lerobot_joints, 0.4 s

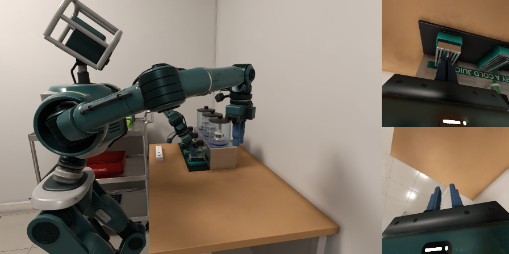R joints 115 33 -105 76 -70 94 -96, 538 -206 284, 0 0 -100, 69 72 0, 22. L joints 99 57 -121 120 53 -57 77, 473 245 74, 47 -1 -88, -1 100 -1, 3. Torso joints 362. Base. Camera 284 -850 504, 15 96 -25, 99 -15 0
{"right_j1.pos": 114.6, "right_j2.pos": 33.4, "right_j3.pos": -105.4, "right_j4.pos": 75.6, "right_j5.pos": -70.1, "right_j6.pos": 93.8, "right_j7.pos": -96.4, "right_grip.pos": 20, "left_j1.pos": 99.3, "left_j2.pos": 57.4, "left_j3.pos": -121.4, "left_j4.pos": 119.6, "left_j5.pos": 53.1, "left_j6.pos": -56.7, "left_j7.pos": 77.0, "left_grip.pos": 2, "t1.pos": 362.5, "forward.pos": 0.0, "left.pos": 0.0, "turn_left.pos": 0.0}

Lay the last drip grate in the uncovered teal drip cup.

{"right_j1.pos": 114.6, "right_j2.pos": 33.4, "right_j3.pos": -105.4, "right_j4.pos": 75.5, "right_j5.pos": -70.1, "right_j6.pos": 93.8, "right_j7.pos": -96.4, "right_grip.pos": 20, "left_j1.pos": 98.5, "left_j2.pos": 56.9, "left_j3.pos": -121.2, "left_j4.pos": 119.2, "left_j5.pos": 52.2, "left_j6.pos": -57.0, "left_j7.pos": 78.6, "left_grip.pos": 0, "t1.pos": 362.5, "forward.pos": 0.0, "left.pos": -0.1, "turn_left.pos": 0.0}
